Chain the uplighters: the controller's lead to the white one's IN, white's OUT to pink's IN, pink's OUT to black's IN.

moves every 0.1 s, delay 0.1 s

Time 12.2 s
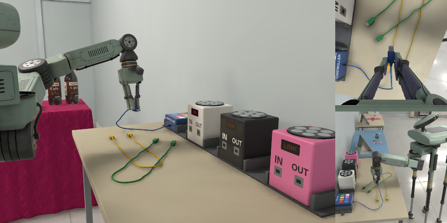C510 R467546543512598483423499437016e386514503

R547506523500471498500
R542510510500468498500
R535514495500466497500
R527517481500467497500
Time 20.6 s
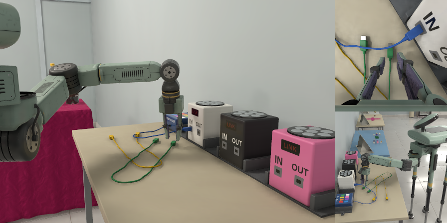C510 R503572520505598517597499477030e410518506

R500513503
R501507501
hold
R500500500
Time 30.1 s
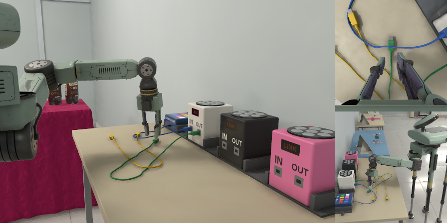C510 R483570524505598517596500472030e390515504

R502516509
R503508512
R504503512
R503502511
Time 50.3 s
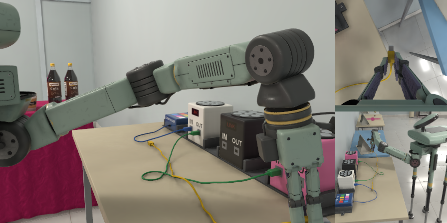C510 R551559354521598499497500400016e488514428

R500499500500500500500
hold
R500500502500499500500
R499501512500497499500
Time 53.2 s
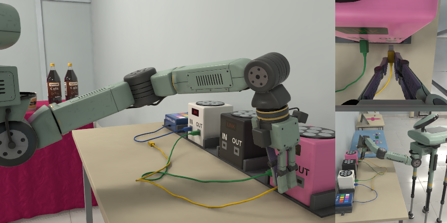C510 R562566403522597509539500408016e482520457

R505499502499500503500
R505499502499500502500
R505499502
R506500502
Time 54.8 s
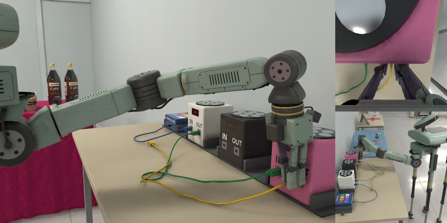C510 R567566405515599507539500408016e485521452

R501500501500500500500
hold
hold
R500500500501500499500
R499500500
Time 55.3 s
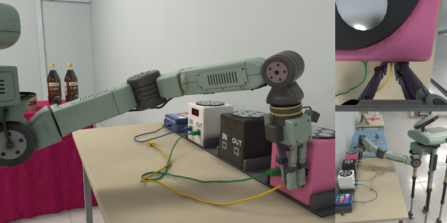C510 R567566405516598507539500408016e484521452

hold
hold
R499499500500499500514
hold
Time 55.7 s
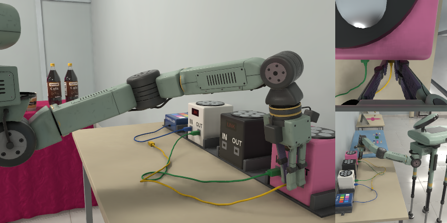C510 R567566405517598507539500408016e484521453

hold
hold
hold
hold
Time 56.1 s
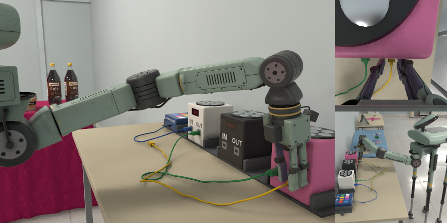C510 R567566406517598508540500408030e484521453

R496489498
R490478496500499500500
R476471492500492500500
R463472492500483500500
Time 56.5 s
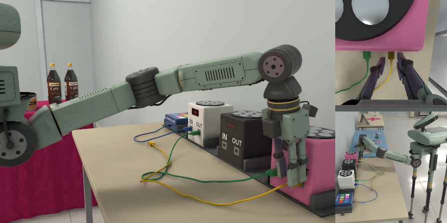C510 R565561405517598508540500408030e483518453

R457480509499478500500
R457491532499476501500
R462499549500477501500
R466503555500479501500
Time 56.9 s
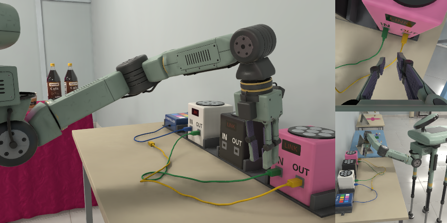C510 R548553408515598512564499423030e475511462

R469504555499480501500
R469504557499480502500
R468503557500481502500e462501536
R469503555500481501500e462502532
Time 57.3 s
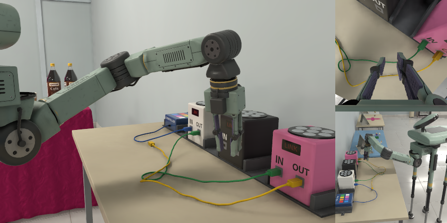C510 R534554431511598515584499446030e460509480

R469504557500480501500e459502530
R470504556500481501500e459501526
R469504556500481501500e458502524
R469503554500481501500
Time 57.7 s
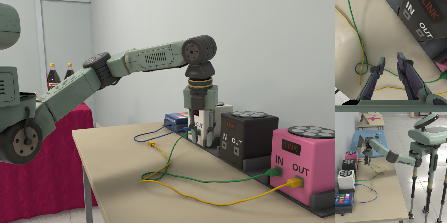C510 R521555455506598517596499471030e442510493

R469504555500481501500
R469503556500481501500
R470503555500481501500
R470503553500482500500
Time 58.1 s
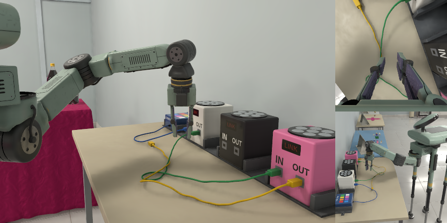C510 R508557478501598517600499499030e424511501

R471503551500483500500e467505507
R474503547500484500500e472506505
R477503542501485501500e477506504
R479504538501487501500e481503502
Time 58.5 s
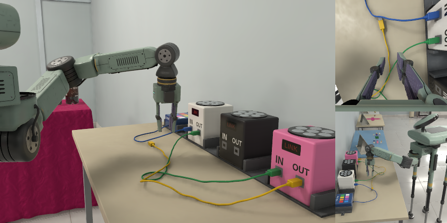C510 R495558500497599516597499524030e409513504

R482506532500489500500
R485508527500491500500
R490512519500493500500
R494515512501496500500
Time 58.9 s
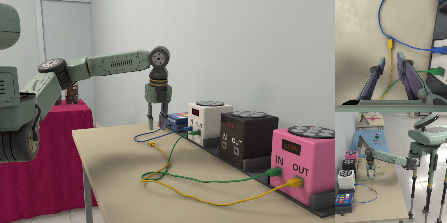C510 R487560514494599515591500540030e402514504

R497514505
R499510501
R500505500500500500500
R500502500
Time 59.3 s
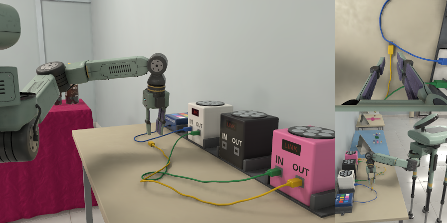C510 R485566517493599516590499544030e400517505

hold
hold
hold
R500510499
R500520498500501500500
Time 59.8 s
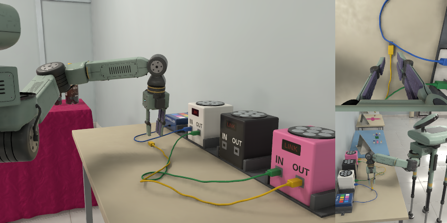C510 R485567517493599516590499544030e400517505

R499525501500502501500
R498522504
R496516507
R495509509
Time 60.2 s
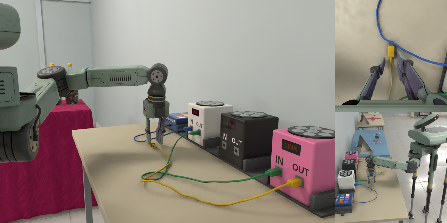C510 R485575518492598516591500542030e400521507

R496503507
hold
R500500500
R501500500500500500470
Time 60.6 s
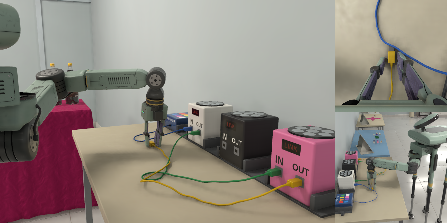C510 R484578520492598516591500542030e398522507

hold
R500500500
hold
hold
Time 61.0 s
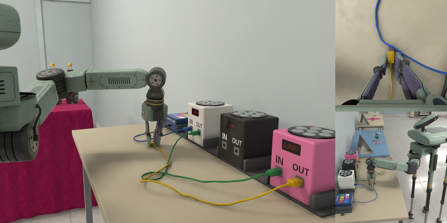C510 R484578520492598516591500542017e398522507

hold
hold
hold
hold
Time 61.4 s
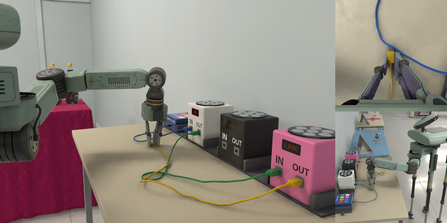C510 R484578520493598516591500542016e398522507

hold
R504498490
R509493481500502500500
R511480478500509500500
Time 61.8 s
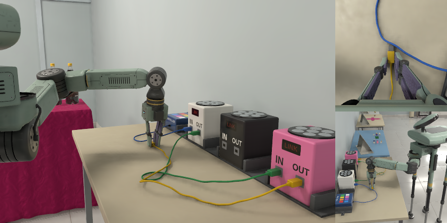C510 R485577517493598516591500542016e399522507

R510468479500518500500e507490497
R511461480500525500500
R513460478500529500500
R515469475501531500500
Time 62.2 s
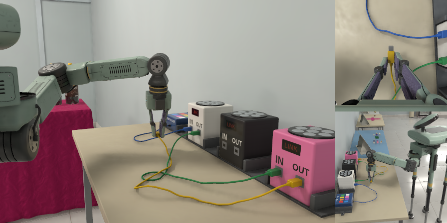C510 R490564509498598518599500515016e402517506

R518478470502533500500
R521489466503534500500
R523497464503533499500
R524502463503533498500
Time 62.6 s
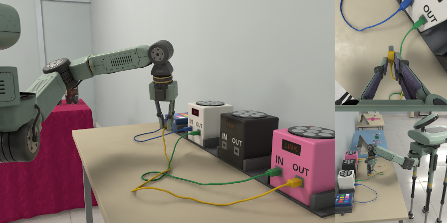C510 R498555495507598520594500466016e407514504

R524504462502533498500
R525504463502532498500
R526505465502531497500e522514502
R529508470502528497500
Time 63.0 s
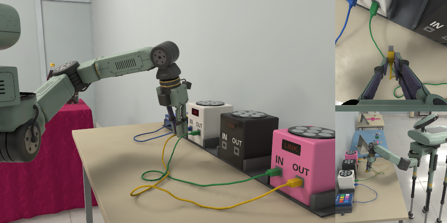C510 R509557480519597518568500426016e415517505

R531511478501523497500
R531514487501517498500
R528514495501510498500
R523513501500505498500
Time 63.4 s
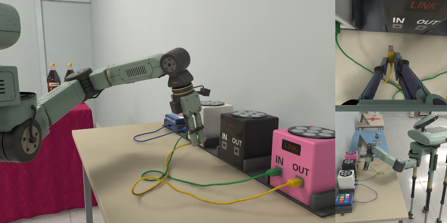C510 R521562472526596513542501409016e426522504

R519510503
R514508504500501499500
R509505502
R505503502
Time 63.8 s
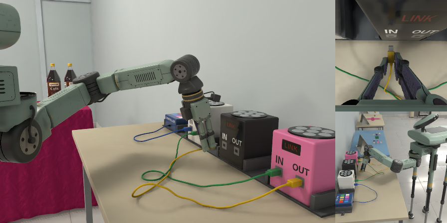C510 R529566472528595512539500408016e431525504

hold
hold
hold
R501500500500500501500
R503499501499499502500
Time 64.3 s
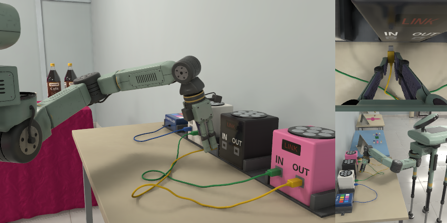C510 R530566473528595512539500408016e432525503

R504499502499499503500
R505499502499500504500
R505499502498500504500
R505499502498500504500
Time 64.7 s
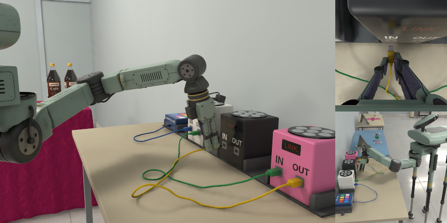C510 R531566474523597510539500408016e435525502

R505499502499500503500
R505499502499500503500
R505499502499500503500
R505499502
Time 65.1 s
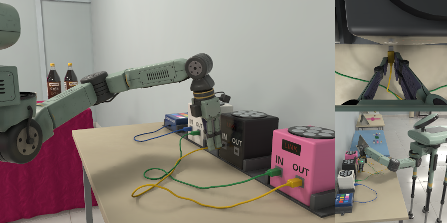C510 R534566474519598508539500408016e439525501

R505500502
R505500502
R506499503
R506499503
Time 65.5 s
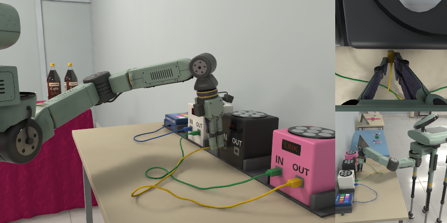C510 R535566475517598507539500408016e441524499

R506500503
R507500503
R508500504
R509500504
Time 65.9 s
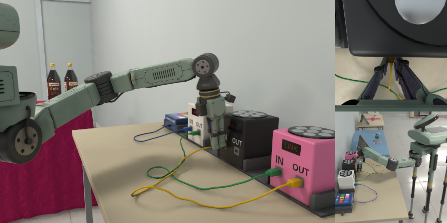C510 R537566476516598507539500408016e443524499

R509500504
R509500504
R511500505
R501501500500500498500
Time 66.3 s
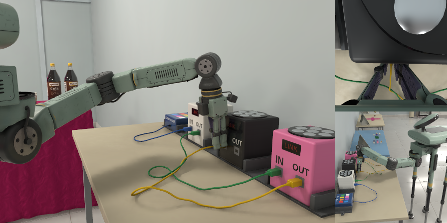C510 R538566476515599507539501408016e444524498

R500501500
hold
hold
hold
hold
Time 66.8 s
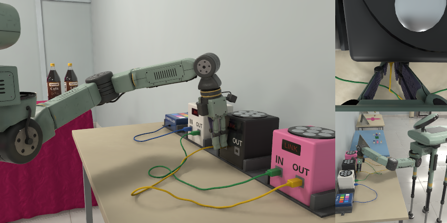C510 R538566476516598507539500408016e443524498

R500500500501499499500
R499500499
hold
hold
R499500500500500500514
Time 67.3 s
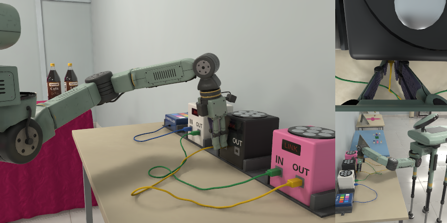C510 R538566476517598508539501408016e443524498

hold
hold
hold
hold
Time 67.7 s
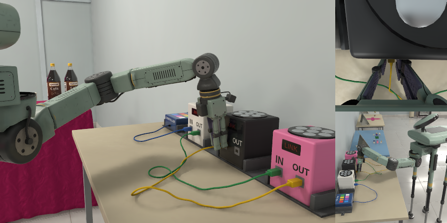C510 R537566476517598508539501408028e443524499

hold
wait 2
R496488498
R489476495500500499536
R477471490500500498500
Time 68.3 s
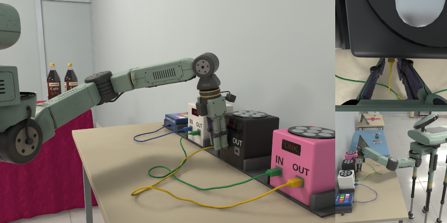C510 R537564476517598508539501408030e442523498

R465472486501500496540
R461475484502500495540
R462478485502500495540
R466480486502500496540
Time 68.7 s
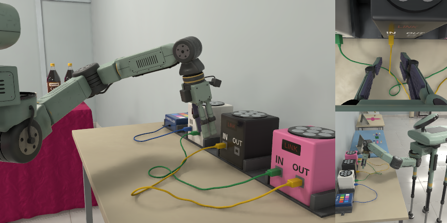C510 R524552470523597510539500408050e431517501

R471482488501500497540
R478484490501500498540
R482486492500500499540e489497501
R488490495500500499534
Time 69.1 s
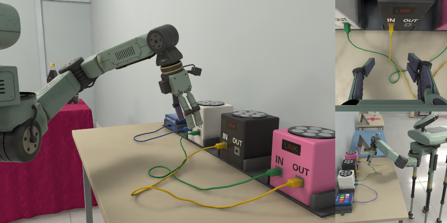C510 R512544465529595513539500408086e421513502

R492493497
R495496498
hold
hold
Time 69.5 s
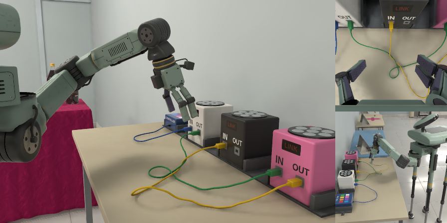C510 R508541463530595513539500408120e418512503

hold
hold
hold
hold
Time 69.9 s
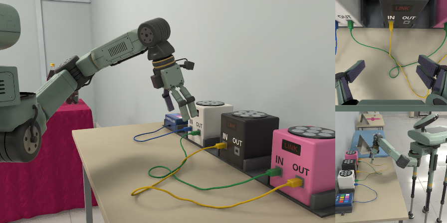C510 R508541463530595513539500408120e418512502

hold
hold
hold
hold
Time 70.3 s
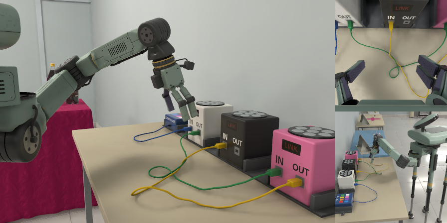C510 R508541463530595513539500408120e418512502

done
